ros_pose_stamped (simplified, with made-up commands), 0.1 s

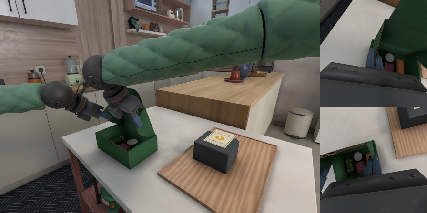R 713 102 152, 49 -18 -86, -36 -93 -1, 1. L 775 283 127, 75 -23 -62, -28 -96 2, 1. Base. Camera 305 -138 364, 89 34 -31, 36 -93 -1
right_pose: {position: {x: 0.7132, y: 0.1025, z: 0.1517}, orientation: {x: 0.946, y: -0.179, z: 0.266, w: 0.043}}
right_gripper: {position: 0.0009}
left_pose: {position: {x: 0.7747, y: 0.2832, z: 0.1268}, orientation: {x: 0.891, y: -0.124, z: 0.430, w: 0.070}}
left_gripper: {position: 0.0010}
base: {forward: 0.0000, left: 0.0000, turn_left: 0.000}

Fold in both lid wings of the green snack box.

right_pose: {position: {x: 0.7002, y: 0.1062, z: 0.1351}, orientation: {x: 0.919, y: -0.165, z: 0.354, w: 0.057}}
right_gripper: {position: 0.0005}
left_pose: {position: {x: 0.7664, y: 0.2878, z: 0.1084}, orientation: {x: 0.847, y: -0.127, z: 0.510, w: 0.084}}
left_gripper: {position: 0.0000}
base: {forward: 0.0001, left: 0.0000, turn_left: 0.000}
